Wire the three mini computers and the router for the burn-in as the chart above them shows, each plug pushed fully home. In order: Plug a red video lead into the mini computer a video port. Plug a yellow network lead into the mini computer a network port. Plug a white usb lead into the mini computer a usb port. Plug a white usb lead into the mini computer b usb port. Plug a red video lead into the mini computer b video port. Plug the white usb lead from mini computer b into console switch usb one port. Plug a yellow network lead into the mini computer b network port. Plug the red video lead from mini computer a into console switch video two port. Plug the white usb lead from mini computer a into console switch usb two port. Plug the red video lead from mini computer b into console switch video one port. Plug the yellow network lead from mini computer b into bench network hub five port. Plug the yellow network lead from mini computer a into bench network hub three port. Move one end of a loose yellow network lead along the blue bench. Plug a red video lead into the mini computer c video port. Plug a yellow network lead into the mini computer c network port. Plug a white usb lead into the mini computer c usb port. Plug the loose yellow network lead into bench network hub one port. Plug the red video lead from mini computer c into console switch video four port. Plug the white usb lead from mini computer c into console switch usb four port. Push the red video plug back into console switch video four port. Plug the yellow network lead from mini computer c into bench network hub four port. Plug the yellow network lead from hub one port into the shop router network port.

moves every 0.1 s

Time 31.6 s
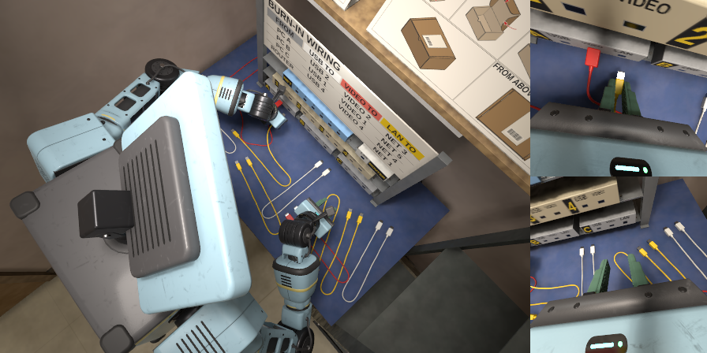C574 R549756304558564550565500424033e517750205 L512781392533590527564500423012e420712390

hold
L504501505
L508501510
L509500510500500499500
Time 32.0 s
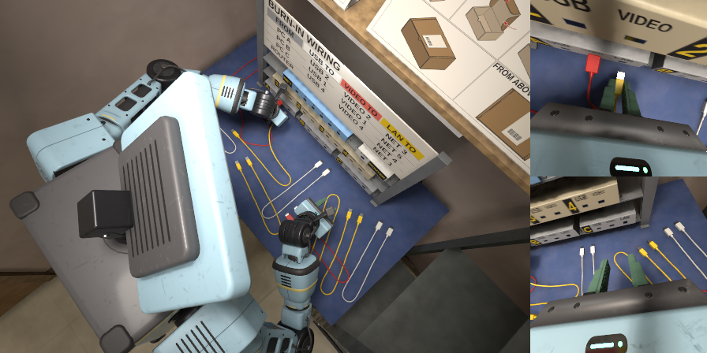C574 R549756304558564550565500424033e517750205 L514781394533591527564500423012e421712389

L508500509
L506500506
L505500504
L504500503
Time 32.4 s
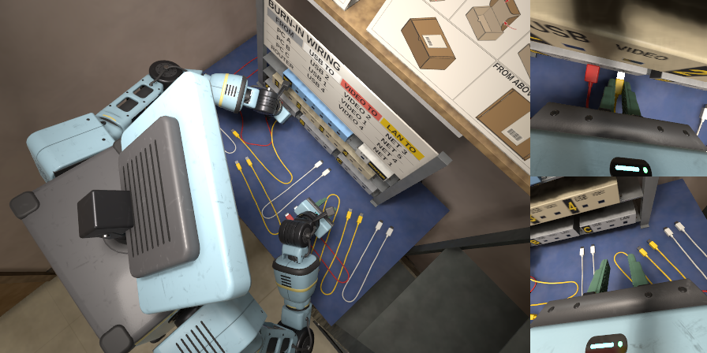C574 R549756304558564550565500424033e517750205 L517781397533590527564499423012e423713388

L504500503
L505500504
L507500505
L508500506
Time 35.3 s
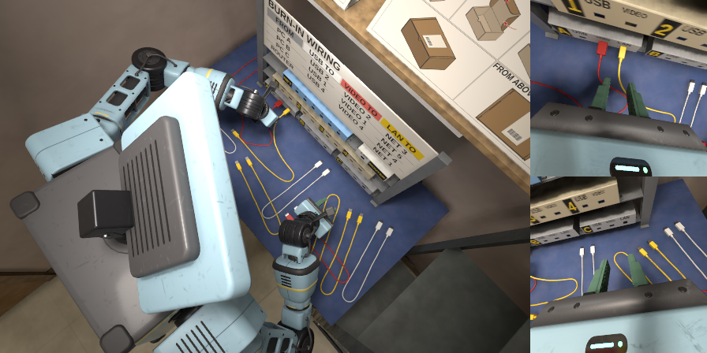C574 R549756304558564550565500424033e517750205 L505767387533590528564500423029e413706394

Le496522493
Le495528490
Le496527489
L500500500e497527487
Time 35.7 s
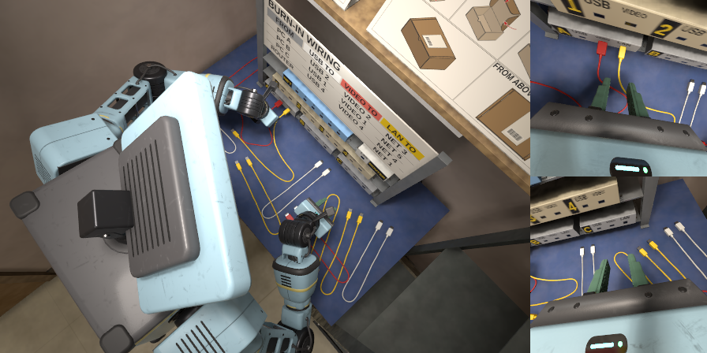C574 R549756304558564550565500424033e517750205 L505767387533590527564500423029e411717391

Le498527486
Le499526484
Le500526483
Le501525482
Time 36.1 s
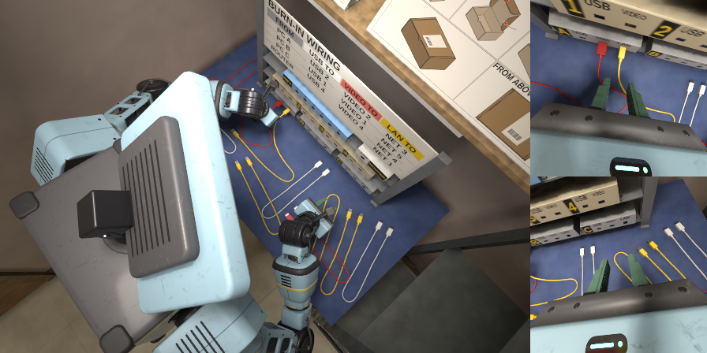C574 R549756305558564550565500424033e517750205 L505767387534590527563500423029e411728384

Le502525480
L500500500e504524478
Le505523477
Le506523475
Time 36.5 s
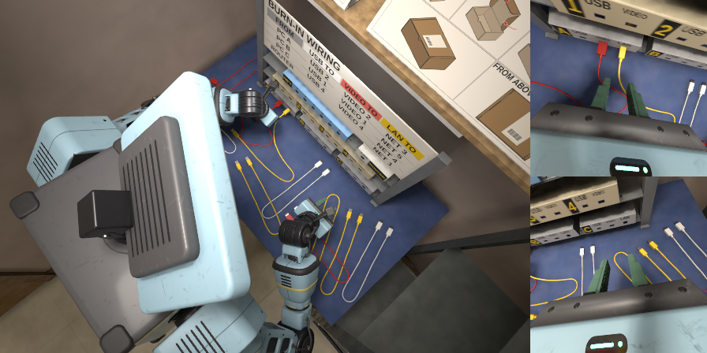C574 R549756304558564550565500424033e517750205 L505767387534590527563499423029e412738375

L500501500e506517479
L500500500500499500500e503508489
hold
hold
L500500500
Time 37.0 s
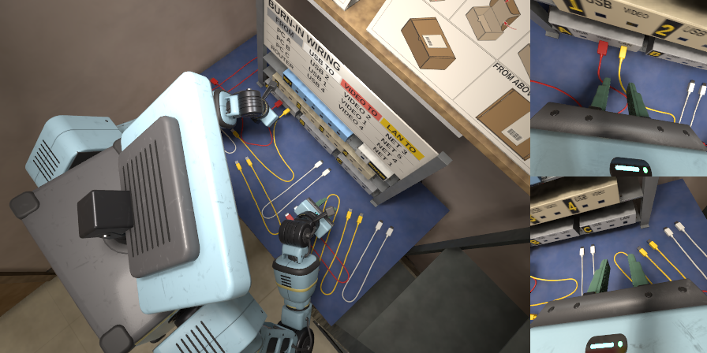C574 R549756305558564550565500424033e517750205 L505767387533590527564499423029e413743370

hold
L494500503501497500504
L483501508501491500500
L468502515501483499500
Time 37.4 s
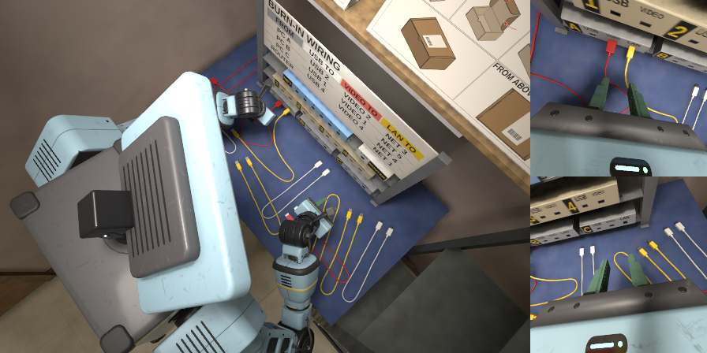C574 R549756304558564550565500424033e517750205 L500767389531590531571500429033e411743370

L454503521501476499500
L447504523501473499500
L445504524501473499500
L444505524502474500500
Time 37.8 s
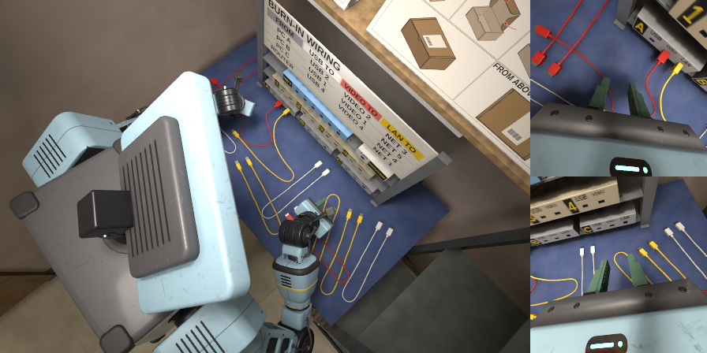C574 R549756304558564550565500424033e517750205 L478769399518589542592499462033e398747369

L444506524502474500500
L445507523502474500500e468502497
L445507523502474500500e469500497
L444508523501475500500e470500495
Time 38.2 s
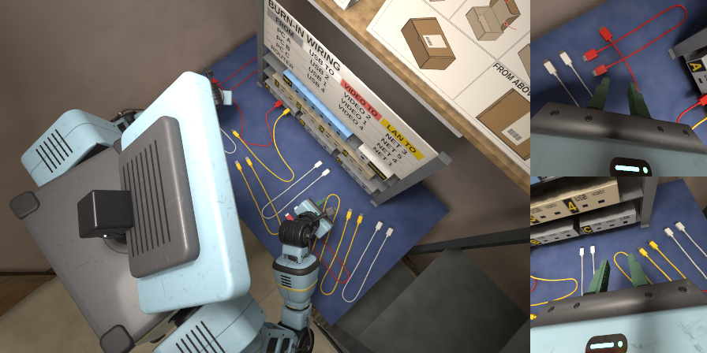C574 R549756304558564550565500424033e517750205 L454772409501588548600500499033e383748367

L444510523501475500500e472500494
L445513522502475501500e475500493
L447515521502475501500e478500492
L456517518501480501500
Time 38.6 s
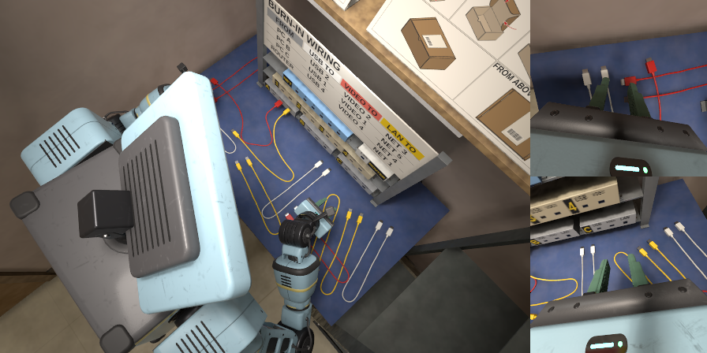C574 R549756304558564550565500424033e517750205 L431778418483587546594500535033e372748364

L470520512501489501500
L484516506501495500500
L494508502
hold
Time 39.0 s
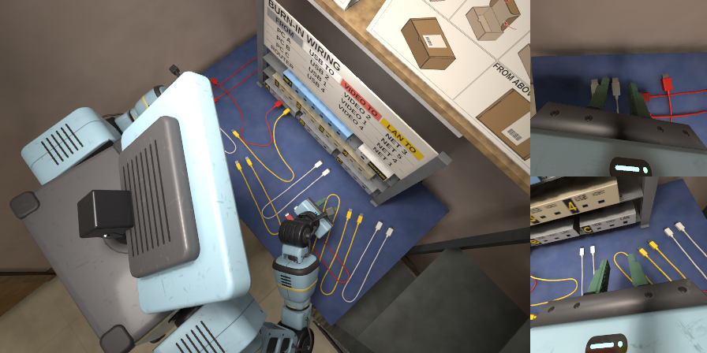C574 R549756304558564550565500424033e517750205 L424783421479587546591500542033e368749361

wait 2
L500500500
L500504499
L501512497
L501517496
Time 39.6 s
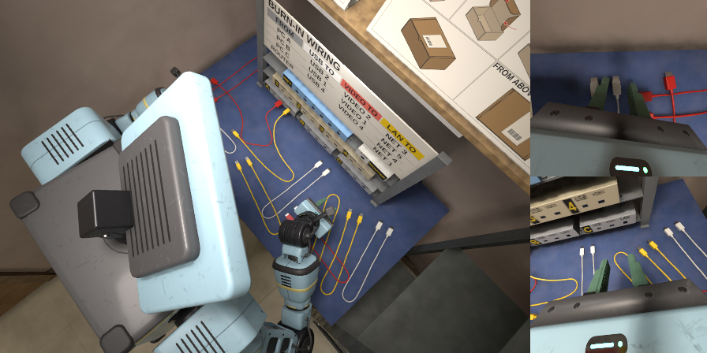C574 R549756304558564550565500424033e517750205 L425786420479587545591500542033e368749360

L501516497500501501500
L500512499
L500508500
L500503500500500499466
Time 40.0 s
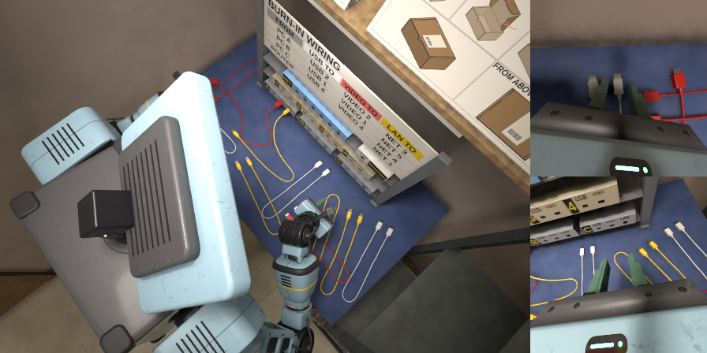C574 R549756304558564550565500424033e517750205 L425791420479586546591500541033e368750359

hold
hold
hold
hold
hold
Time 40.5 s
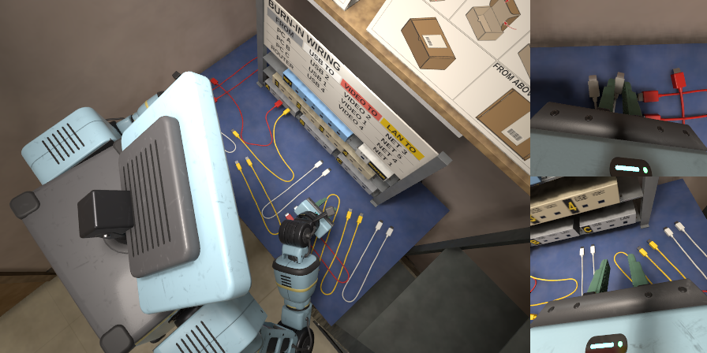C574 R549756304558564550565500424033e517750205 L425791419480587546591500541014e368750358

L503494499500502500500
L509483498500505500500
L523475496500513500500
L540474493500524500500e508492516
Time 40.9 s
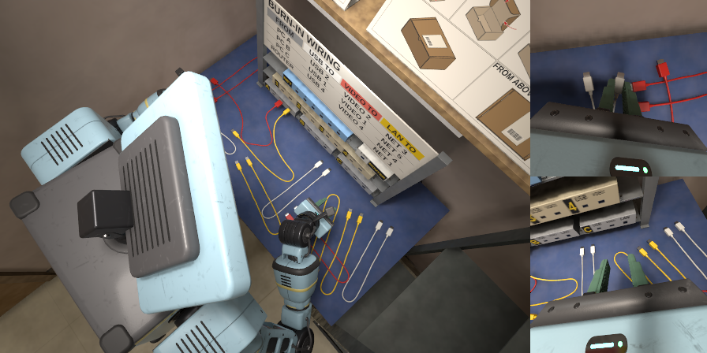C574 R549756304558564550565500424033e517750205 L432783418486587548596500528014e369749360

L552479490500531501500
L558486488500534501500
L561492488499534500500
L562495488499534499500
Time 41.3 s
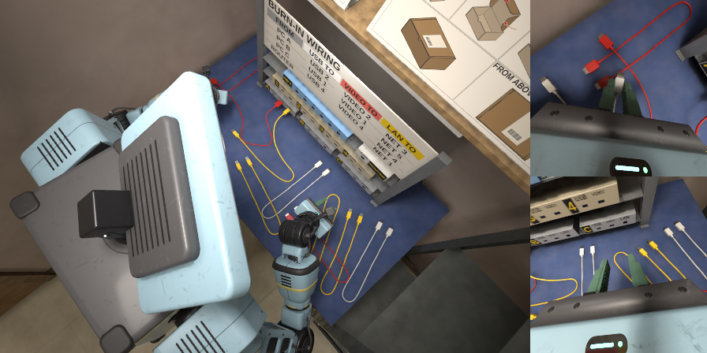C574 R549756304558564550565500424033e517750205 L456777413510587549598501479014e376747367

L563498488500533499500
L564501488500533500500
L563504491500532500500
L563506493499530499500
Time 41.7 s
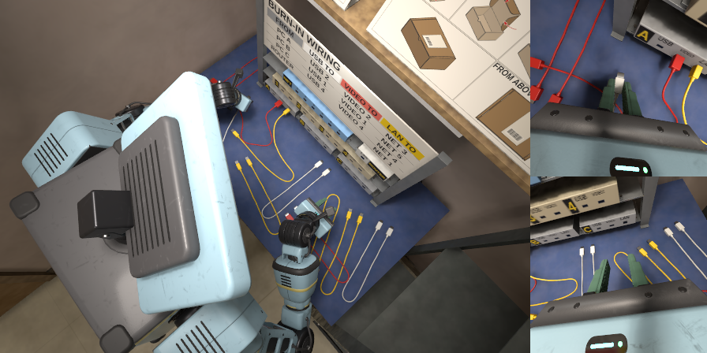C574 R549756304558564550565500424033e517750205 L483778409531587539577501436014e390745371

L555507497499524499500
L542507503500514500500
L525505505500506500500
L511502503
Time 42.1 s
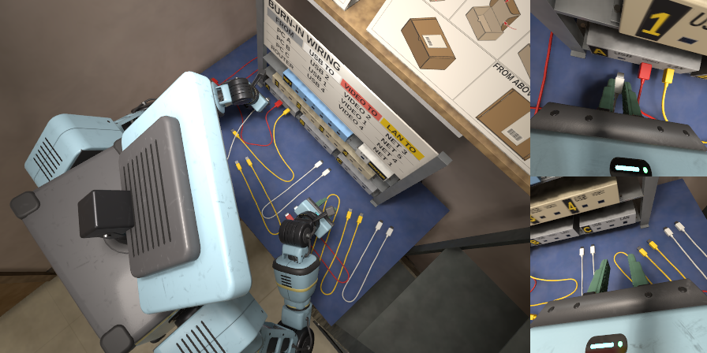C574 R549756305558564550565500424033e517750205 L499781410538587532564500423014e403743373

L502501501500500499500
hold
hold
hold
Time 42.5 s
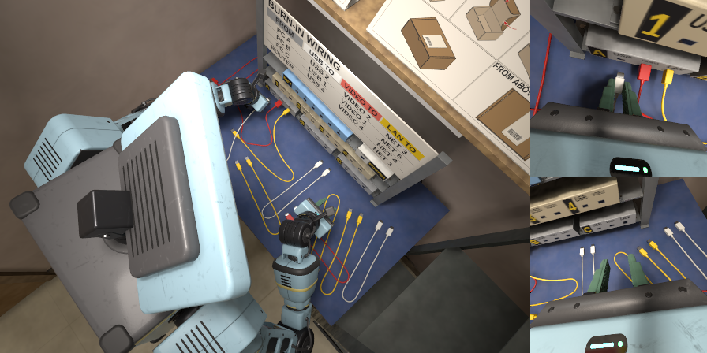C574 R549756304558564550565500424033e517750205 L499781410539586532564500423014e403743373

L503501506
L506502512500500499500
L508501512
L507501509
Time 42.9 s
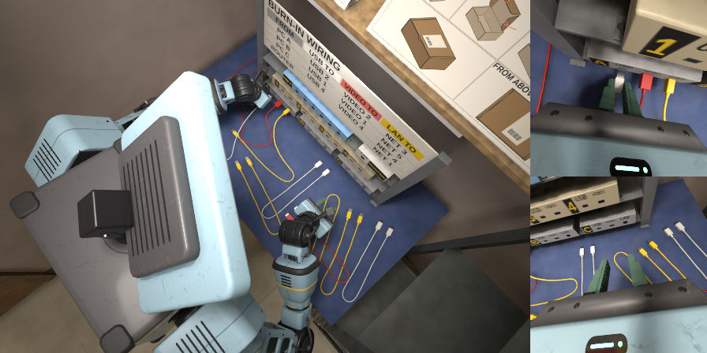C574 R549756305558564550565500424033e517750205 L501781414539586532564499423014e406742374

L506500506
L505500503
L505499503
L506499504
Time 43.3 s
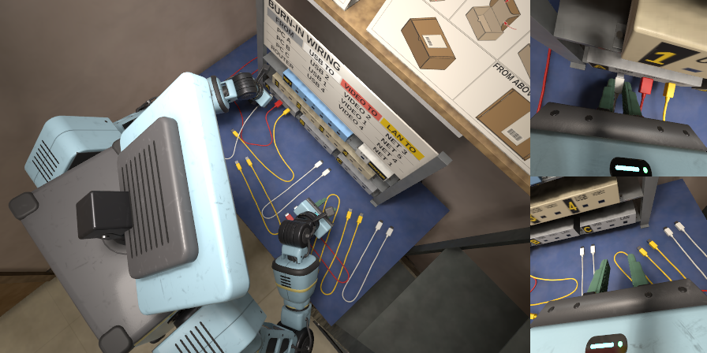C574 R548756304558564550565500424033e517750205 L502781414538587531564500423014e408741374

L508499506
L510499508
L512500510
L514500511
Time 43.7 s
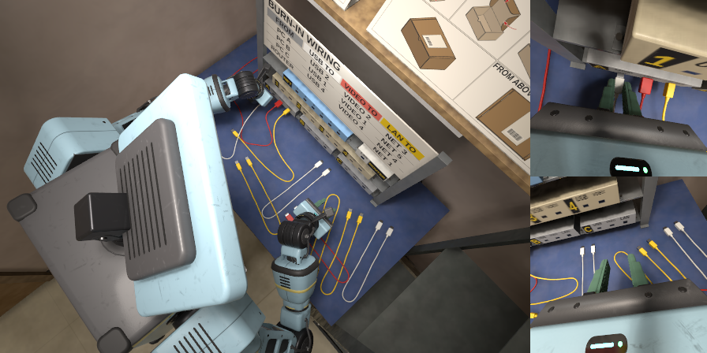C574 R548756304558564550565500424033e517750205 L502781414537588530564500423014e410740374

L516500513
L518500515
hold
hold
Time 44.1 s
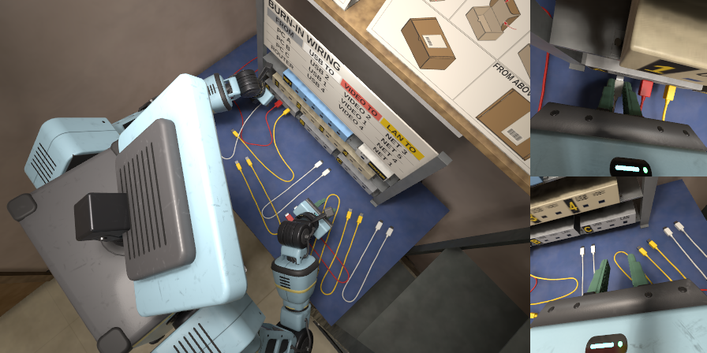C574 R548756304558564550565500424033e517750205 L503782415535589529564500423014e412739374

hold
hold
L507497504
L499497495504500495500
L492497487e480506499
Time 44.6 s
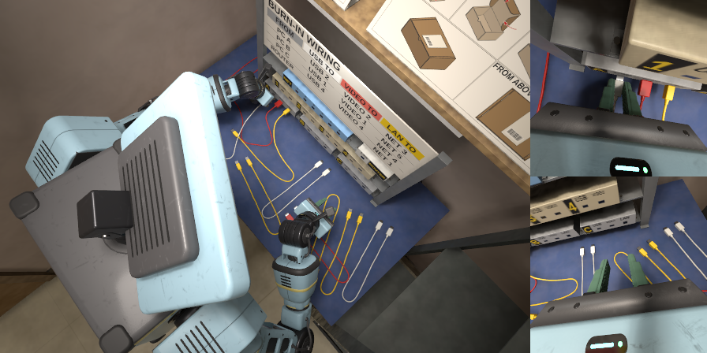C574 R549756305558564550565500424033e517750205 L504781415539587532564500423014e409741374

L485500482500500500500
L489500488
L496501496
hold
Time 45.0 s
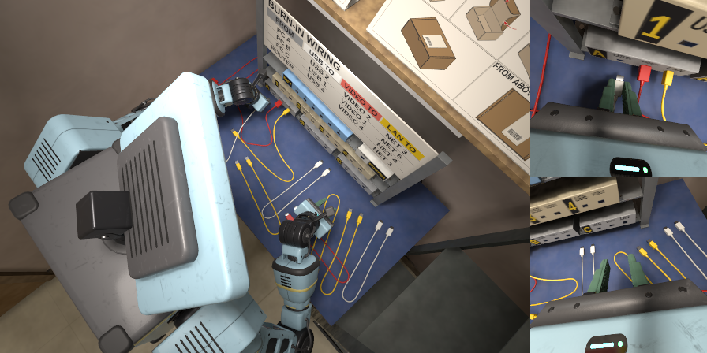C574 R549756304558564550565500424033e517750205 L499781410539587532564500423014e404742373

hold
hold
hold
L501500502500500501500
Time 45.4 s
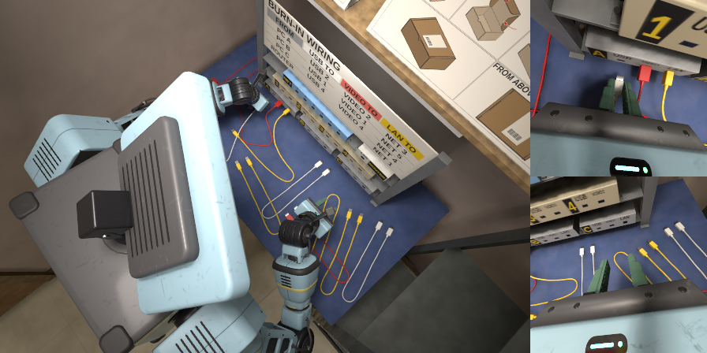C574 R549756304558564550565500424033e517750205 L499781410539587532564500423014e403742373

L502500504499500501500
L503500504499501501500
L502500505499501502500
L502500505499500502500
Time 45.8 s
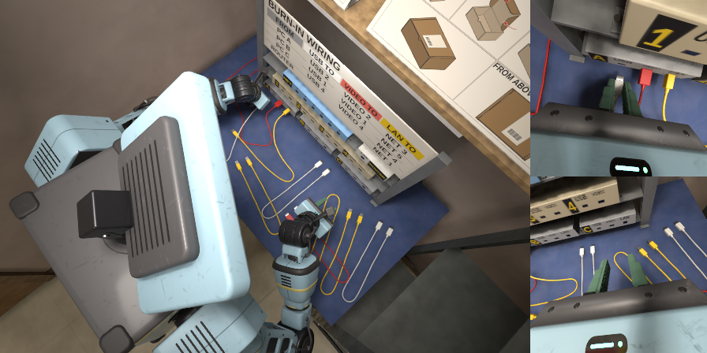C574 R549756304558564550565500424033e517750205 L500781412537588530563500423014e406741374

L503500505499500501500
L503501504499500501500
L504500504
L504500504
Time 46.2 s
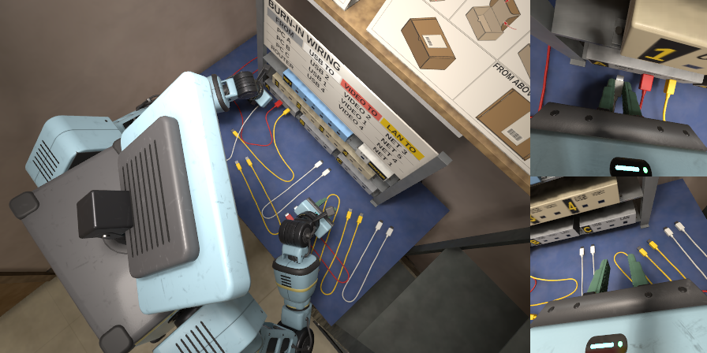C574 R549756304558564550565500424033e517750205 L502781414536589529563500423014e408740375

L504500504
L504500504
L505499503
L504499503
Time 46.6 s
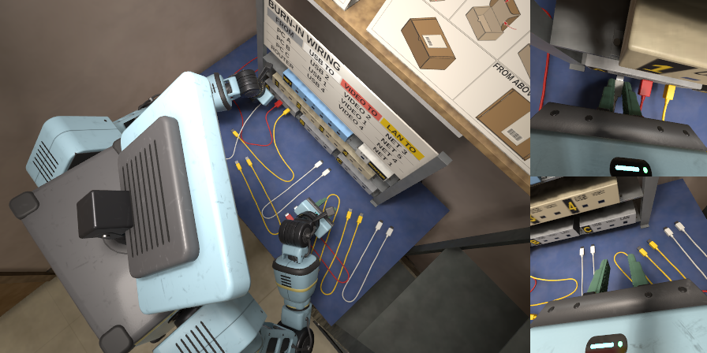C574 R549756304558564550565500424033e517750205 L503782415535589529563500423014e411739375

L504500503
L506500505
L507500506
L501501501500500499500
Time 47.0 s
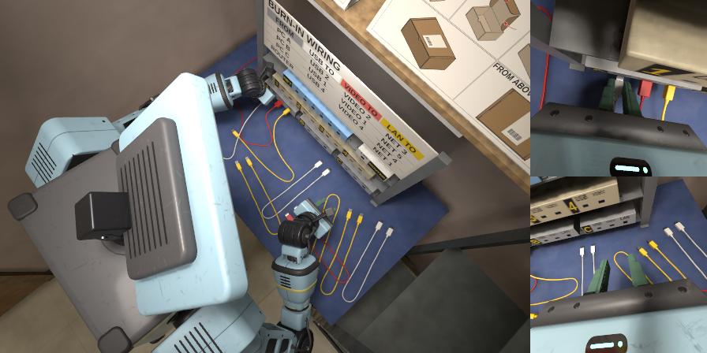C574 R548756304558564550565500424033e517750205 L503781415534590528564500423014e412738375

L501500501
hold
L501500501501500499500
hold
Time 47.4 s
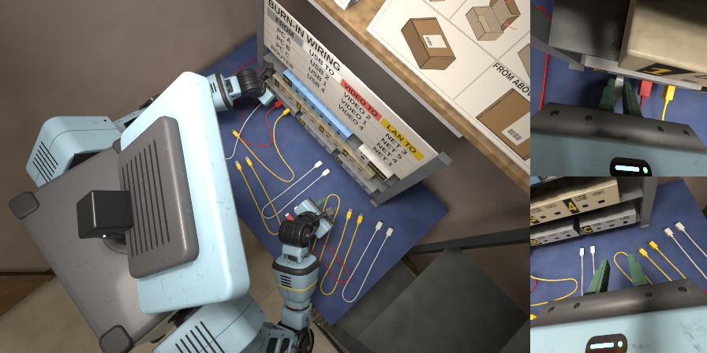C574 R549756304558564550565500424033e517750205 L503782415535589528564500423014e411739375

hold
L500498500501501499500
L498497498
hold
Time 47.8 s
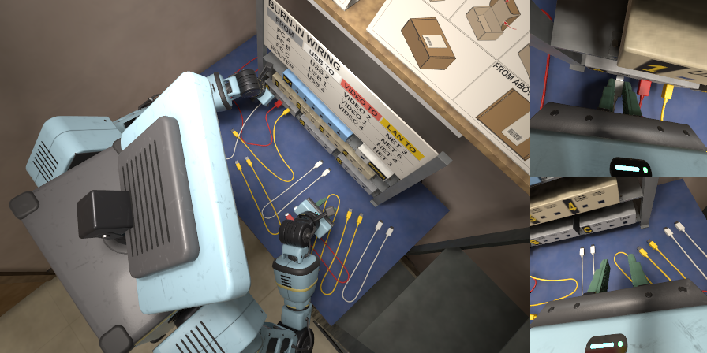C574 R549756304558564550565500424033e517750205 L503781415536589529563500422014e410739375

hold
hold
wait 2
L501499500
L502498501500500499500
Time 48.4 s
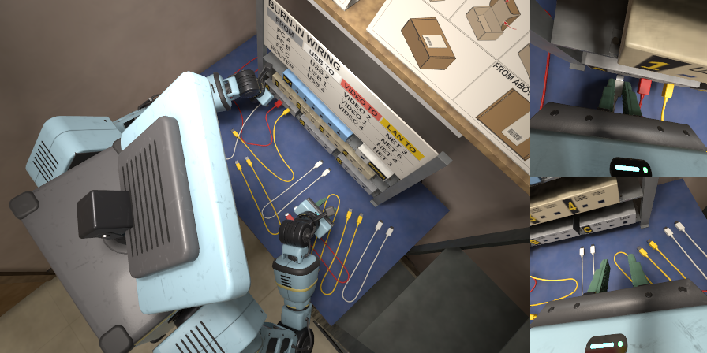C574 R549756304558564550565500424033e517750205 L503781415536589529563500422014e410739375

hold
L499499500
L500500500
L502500501
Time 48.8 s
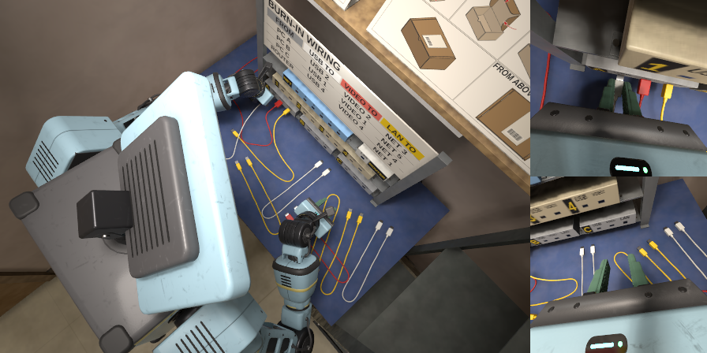C574 R549756304558564550565500424033e517750205 L503780415537588529563500422014e410739375

L504500502
L504500503
L505498505501500499500
L506498505
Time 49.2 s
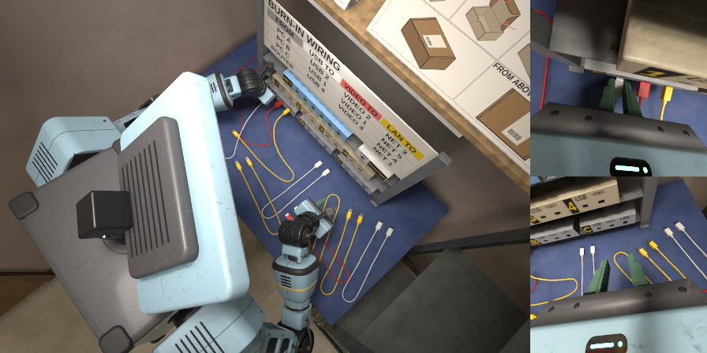C574 R548756304558564550565500424033e517750205 L504781415536589529563500422014e411738375

L507498506
L508498507
L501501501500500500500
L499500499501500499500
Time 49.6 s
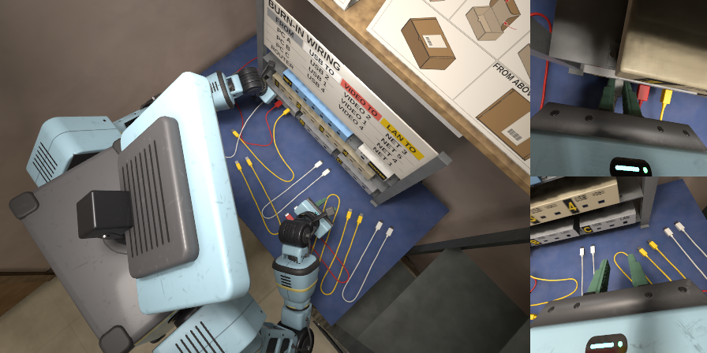C574 R549756305558564550565500424033e517750205 L505781416535589529563500422014e413738375

hold
hold
L499499499
hold
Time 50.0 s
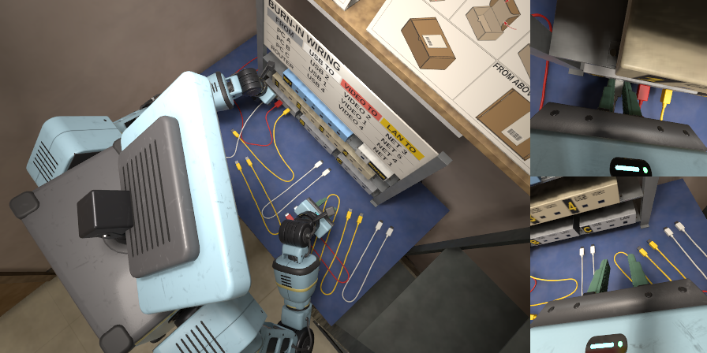C574 R549756305558564550565500424033e517750205 L505781416536588529563500422014e412738375

hold
L501498500
L503498502
L504498503500499500500
hold
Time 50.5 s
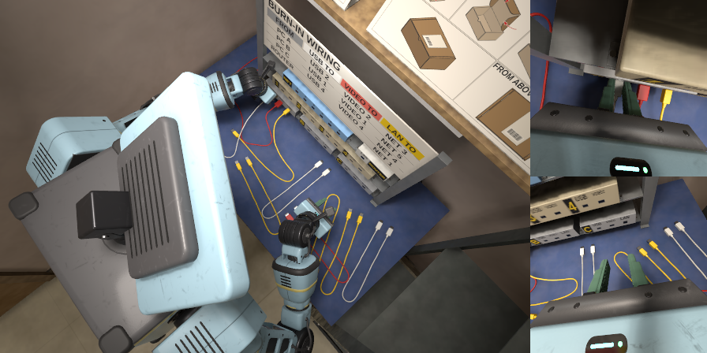C574 R548756304558564550565500424033e517750205 L505781416535589529563500423014e413738375

hold
L500498501
L498498499501500499511
L498498498
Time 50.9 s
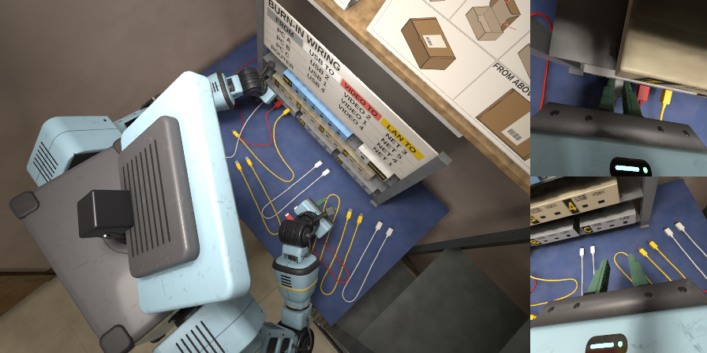C574 R549756305558564550565500424033e517750205 L505781416535589529564500423015e413738375

hold
hold
L499499499
L498493491
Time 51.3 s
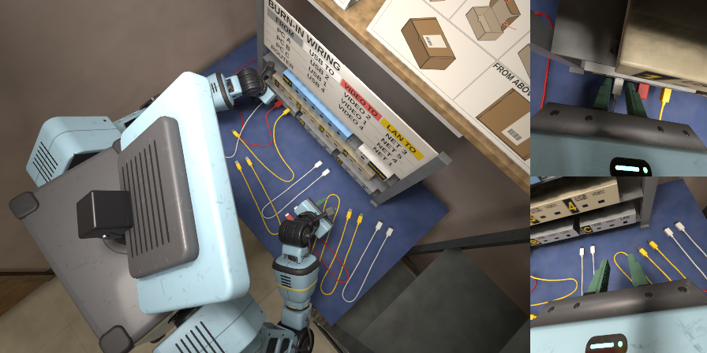C574 R549756304558564550565500424033e517750205 L505780416536589530564500423025e412738375

L498486480499500500500
L506484465499500501503
L517486455499500502500
L526490450498501502500
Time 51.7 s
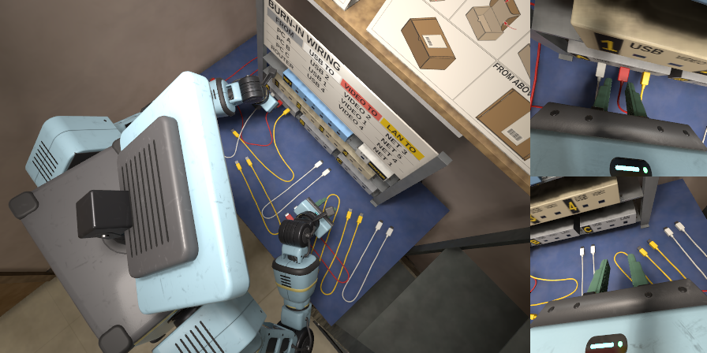C574 R549756304558564550565500424033e517750205 L507774402535589528564500423025e414740372

L529493451498500502500
L531497452498500502500
L533499453
L534501454499500502500
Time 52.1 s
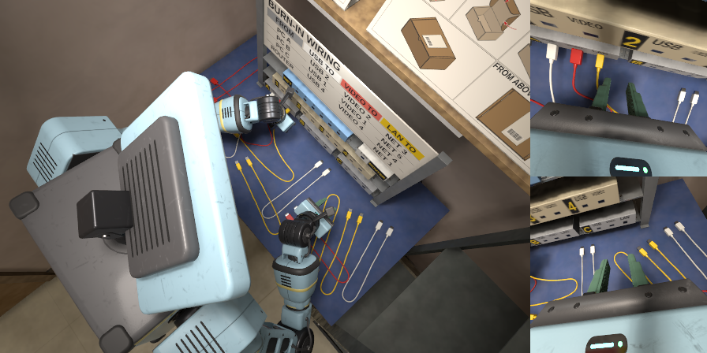C574 R549756304558564550565500424033e517750205 L520772382532591526563500423028e427741364

L535504454498500502500e536492477
L535505455498500502500
L535508456
L535511456499501501500
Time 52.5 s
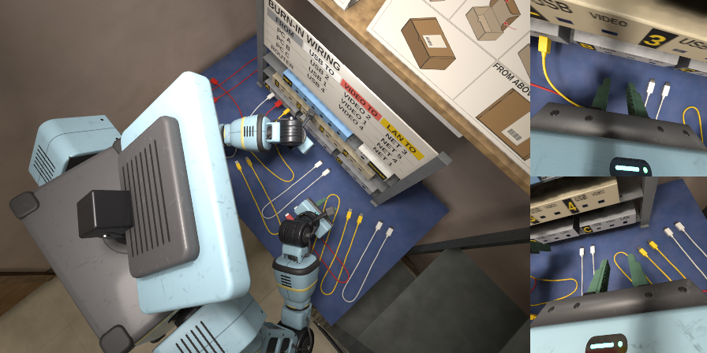C574 R549756305558564550565500424033e517750205 L535775362529592524563500423028e443737352

L534515459498501501500
L525518470
L515518482
L506512493500500500500
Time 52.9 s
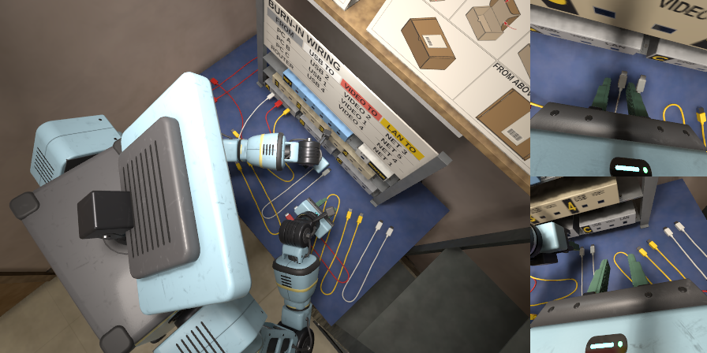C574 R549756304558564550565500424033e517750205 L546782349528593523563500422028e453732341

hold
hold
L500500500
L501502500
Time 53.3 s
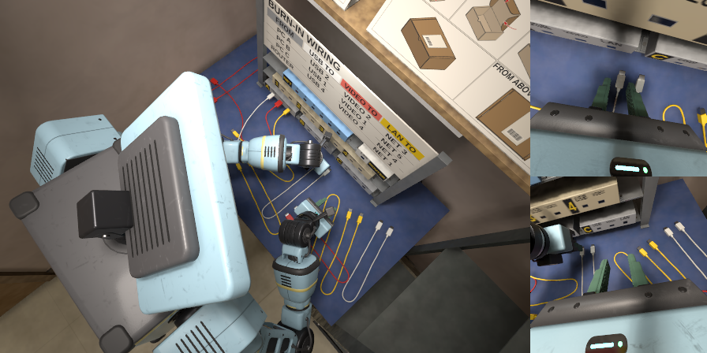C574 R549756305558564550565500424033e517750205 L547783348528593523563500422028e454731340

L504509500
L507516500
L506519500
L503516500
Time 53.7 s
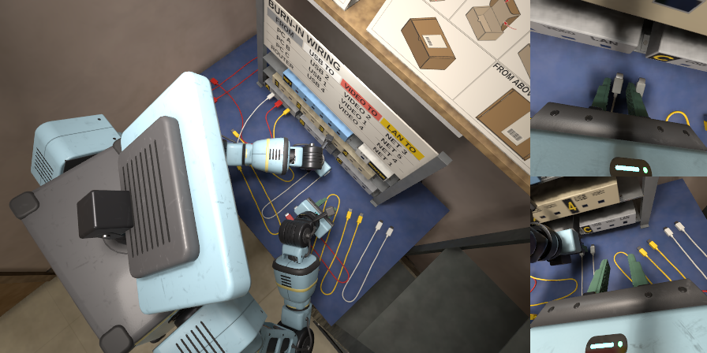C574 R549756304558564550565500424033e517750205 L549788348528593523563500422028e456729337

L500510500
L500504500500500500471e502497502
L500502499
hold
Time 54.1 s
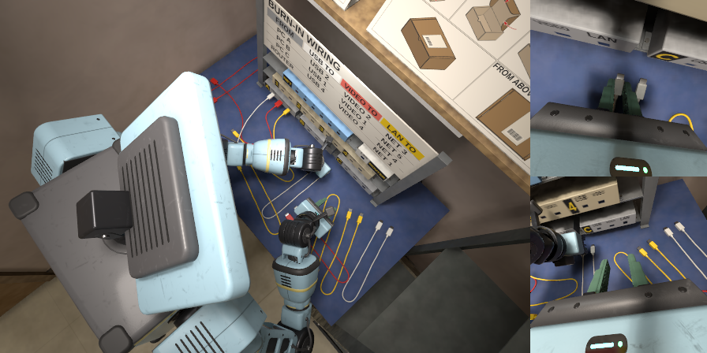C574 R549756304558564550565500424033e517750205 L549791348528593523563500422015e457728337

L499502501
L499500501
L496488503
L492475506
